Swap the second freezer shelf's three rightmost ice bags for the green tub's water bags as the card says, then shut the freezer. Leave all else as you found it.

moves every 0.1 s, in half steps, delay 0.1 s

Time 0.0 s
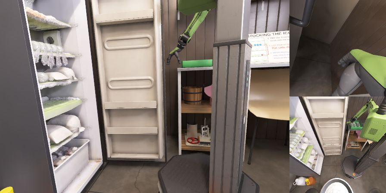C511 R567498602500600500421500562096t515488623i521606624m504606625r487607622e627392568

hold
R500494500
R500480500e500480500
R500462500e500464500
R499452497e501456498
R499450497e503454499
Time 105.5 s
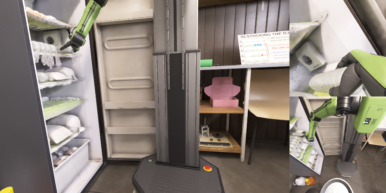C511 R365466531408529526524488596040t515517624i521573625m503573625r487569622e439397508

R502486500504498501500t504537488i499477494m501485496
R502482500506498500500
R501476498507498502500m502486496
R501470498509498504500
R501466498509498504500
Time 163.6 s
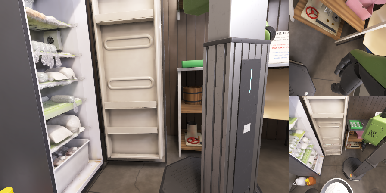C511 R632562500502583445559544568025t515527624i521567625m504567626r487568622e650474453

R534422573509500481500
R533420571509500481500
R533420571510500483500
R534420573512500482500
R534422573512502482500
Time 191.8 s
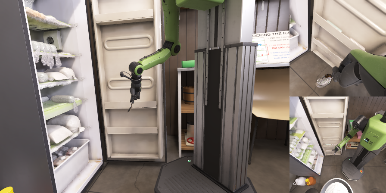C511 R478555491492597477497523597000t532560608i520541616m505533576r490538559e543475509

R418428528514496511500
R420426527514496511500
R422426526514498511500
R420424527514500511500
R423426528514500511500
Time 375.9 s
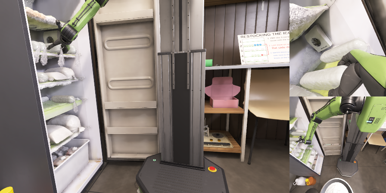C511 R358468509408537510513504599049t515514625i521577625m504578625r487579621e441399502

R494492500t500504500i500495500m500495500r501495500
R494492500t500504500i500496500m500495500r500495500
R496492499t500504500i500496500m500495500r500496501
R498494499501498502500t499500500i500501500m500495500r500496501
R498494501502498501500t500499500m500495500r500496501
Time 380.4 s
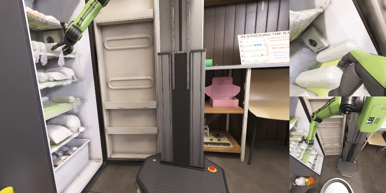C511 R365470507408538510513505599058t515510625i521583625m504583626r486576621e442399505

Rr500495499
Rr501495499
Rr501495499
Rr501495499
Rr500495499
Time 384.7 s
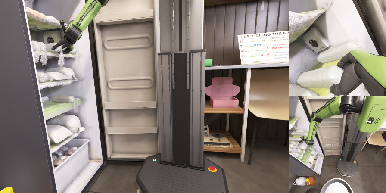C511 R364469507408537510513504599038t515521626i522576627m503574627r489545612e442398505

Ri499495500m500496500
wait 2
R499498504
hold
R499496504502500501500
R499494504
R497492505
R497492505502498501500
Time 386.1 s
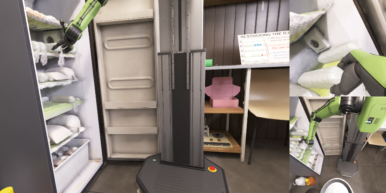C511 R364469507408537510512503599038t513521626i521575627m503573628r489545613e442397505

hold
R496484507505500503500
R493482506
hold
hold
R494480508506500505500i500496500
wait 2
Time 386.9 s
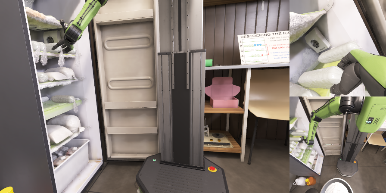C511 R364468507408537510511502599038t513521626i521576627m503574628r488545613e442397505

R506496500500500500500
hold
hold
hold
hold
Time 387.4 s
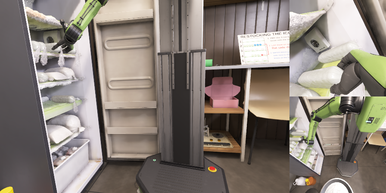C511 R365469507408537510512503599038t514522626i521576628m503574628r488546613e442397505

Rr501498499
Rr500499500
hold
hold
Ri500496500
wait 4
R503494503501500502500
R503492503
R503490503501502504500
R501490504
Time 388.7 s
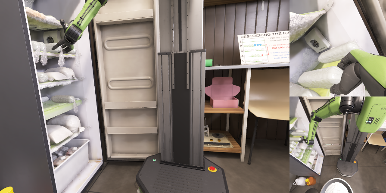C511 R365468507407536510512503599038t513521626i521576628m503574628r488546614e442397505

R501486504503502503500
R501484504
R499482504505500503500
R499480504
R499478504506500505500
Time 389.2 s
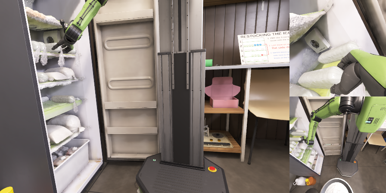C511 R365468507407537510512502599038t513522626i521576628m503574628r488546614e442397505

R497476505506500505500
R497472505
R497470505506500507500
R508494500501500502500
hold
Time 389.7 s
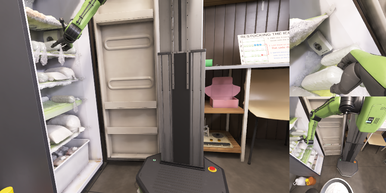C511 R366467507407536510512502599038t514522626i521577628m503574628r488546614e441396505

hold
hold
R498502499500500500500t500509499
R503498497
R512494497502502501500
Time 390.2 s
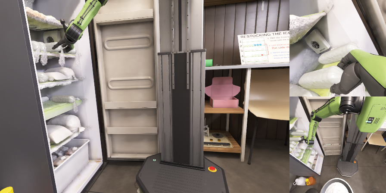C511 R365467507407536510512502599038t514522626i521577628m503574628r488546614e442396505

R520492496503502503500
R528494496
R535498492
R541500492500502500500
R543500492
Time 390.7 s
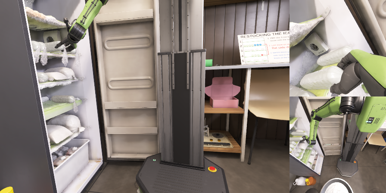C511 R374466505407535512513501599038t514522626i521577628m503574628r488546614e442395507

R543500492
R541500492498500499500
R542502494
R542502494498502499500
R538504493496502499500
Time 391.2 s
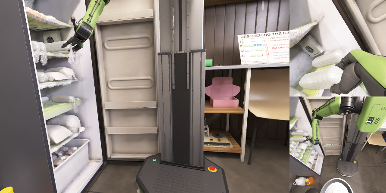C511 R385467504408536512514503599038t513522626i521577628m503575628r488546614e444394510

R527508494494502500500
R516512497493502498500
R508516498493502498500
R501518498493502498500
R501518498493504498500
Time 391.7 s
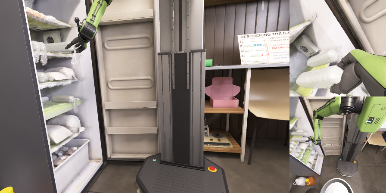C511 R387470503408538512516508598038t513522626i521576628m503575628r488547614e446396511

R502518499
R500516500495502497500
R500510500
hold
hold
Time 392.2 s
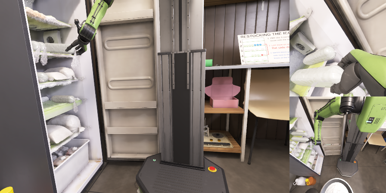C511 R387473503409539512517511598038t513523626i521576628m503575628r488547615e447398511

hold
Rt500494499i500504500m500504500r500499500
Rt500492500i500505500r500499500
Rt500490500i500505500m500504500r500500499
Rt500490500i500502500m500504500r500500499
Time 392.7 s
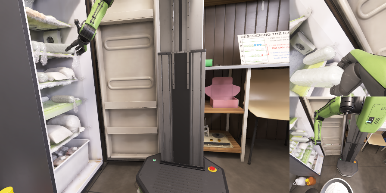C511 R387473503409539512517511598048t513516626i521580628m503578628r488547615e448398511

Rt499492499i500499500m500502500
R502500499t499494499i500498500
Rt498494499r500499500
Rt499495499
hold
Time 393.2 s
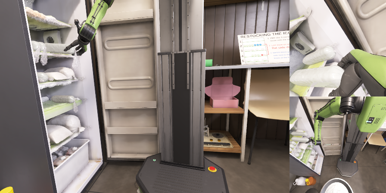C511 R387473503409539512517511598060t512505625i521579628m503580628r487548615e448398511

hold
R496500501
R492500500501500502500
R488498501t500501500
R488498501
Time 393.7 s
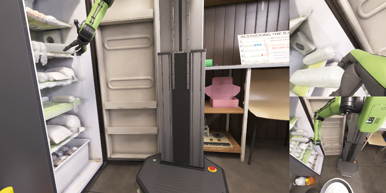C511 R386473503409539512518511598061t512504625i521579628m503580628r487547615e447398510

R490500501
R490500501499500502500
R490498503
R490498503
R490500503
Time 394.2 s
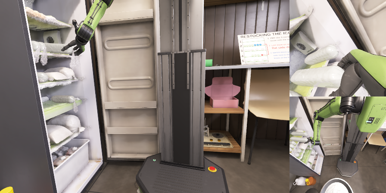C511 R383473504408537512517512598060t512504625i521579628m503580628r487547615e447398510

R488500501501500502500
R488500501
R490500501
R490500503499500502500
R490500503
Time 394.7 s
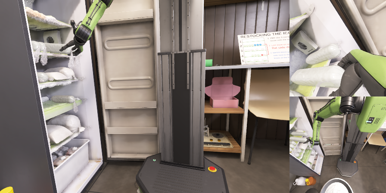C511 R380473505408536512517513598060t512504625i521579628m503580628r488547615e446399509

R494500502
hold
hold
R496500501
R494502500
R492502500500502500500
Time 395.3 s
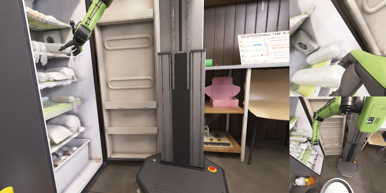C511 R379473505408536512517513598060t512504625i521579628m503580628r488547615e446399508

R492502502
R492502502499502502500
R492502502
R492502502499502502500
R492502500
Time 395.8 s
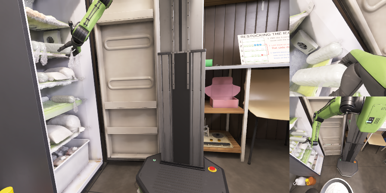C511 R377473505407535513519514597060t512504625i521579628m503580628r488547615e446400507

R496502499
hold
hold
R498500501
R494498502
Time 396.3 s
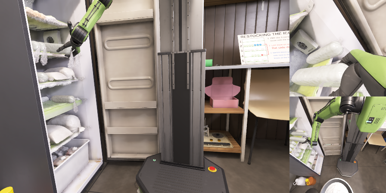C511 R376474505407535513519514597060t512504625i521579628m503580628r487547615e446401507

R492498502
R492498500502498499500
R494498500
R494498502
R494498502502500499500
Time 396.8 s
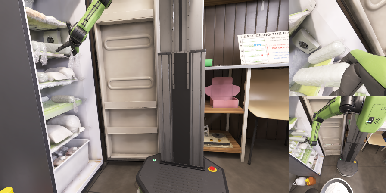C511 R374473506407535513518513597060t512504625i521579628m503580628r487547615e445401506

R492498502
R492498502
R494498502
hold
R500498500
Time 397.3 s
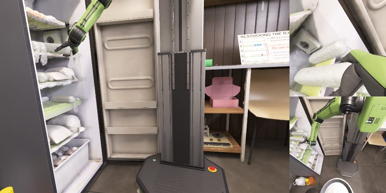C511 R372473506407535513518512598060t512504625i521579628m503580628r487547615e445401506

R500498500
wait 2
R500500500500500500500
Rt501513500i500502499m501500499
hold
Rt501512500
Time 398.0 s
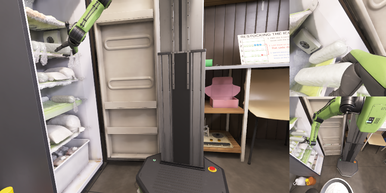C511 R372473506407535513518512598050t513515625i521580627m504580627r487547615e445401506

Rt501507499i500502499m500499499
hold
Ri500500499
Ri500498500m500499499
Rm500499499
Ri500497499
Ri500499500
Ri500499499
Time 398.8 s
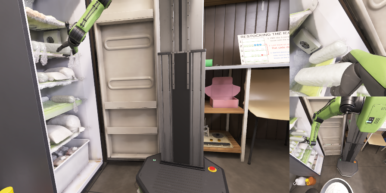C511 R372473506407535513518512598043t513520624i521578625m504578625r487547615e445401506

Ri500499500
hold
R502498499502498499500
R500494500505498496500
R500492500507498496500
R500492500507498496500
R500494500505498496500
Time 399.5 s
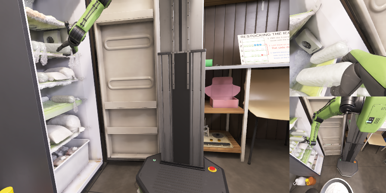C511 R372472506408537513517507598043t513520624i521577626m504578625r487547615e444400506

R499496498504498499500
hold
hold
R500500500
Rr500505502
hold
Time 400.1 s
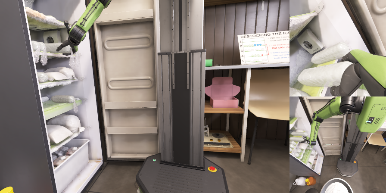C511 R372471506408537513516506598043t513520624i521577626m504578625r487548615e444400506

R500500500r500505503
Rr500505502
Rr499505502
Rr498504502
Rr498504501
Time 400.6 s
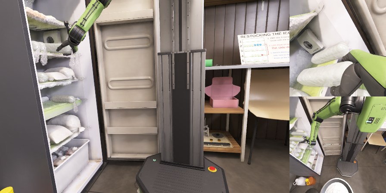C511 R372471506408537513517506598043t513520624i521578626m504578625r486556619e444400506

Rr498503501
Ri499501499r499502500
Rr500502500
Rr501503500
hold
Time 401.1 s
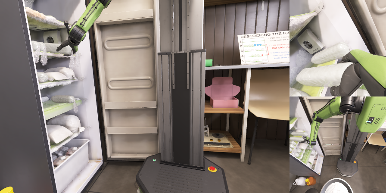C511 R371471506408537513517506598043t513520624i520579625m504578625r485560619e444400506

Ri501499501r501503500
Rr500503500
hold
Ri500498500r498503500
Ri500497499r498503500
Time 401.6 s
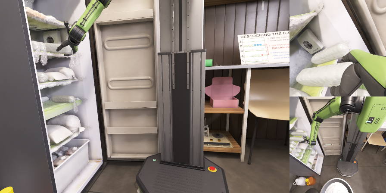C511 R372471506408537513517506598043t513520624i521578626m504578625r485564620e444400506

Rr498504501
hold
Rt501501501r500501501
Ri499500501r501498500
Rt502502501i499499500r502497500
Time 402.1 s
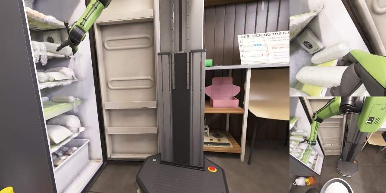C511 R372471506408537513517506598043t513519625i521577625m504578625r483568621e444400506

Rt502503501i499499501r502496499
Rt502503500i501500500r502495499
Rt502504499i501501500
hold
R500498500
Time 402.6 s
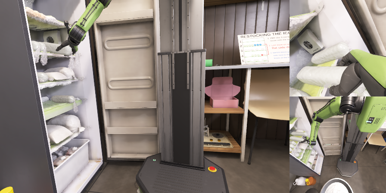C511 R372471506408537513516506598043t516519625i521577625m504578625r485566621e444400506

R500494500
R500492500502500501500
R500494500
R502494499502500501500
R502494499502498501500
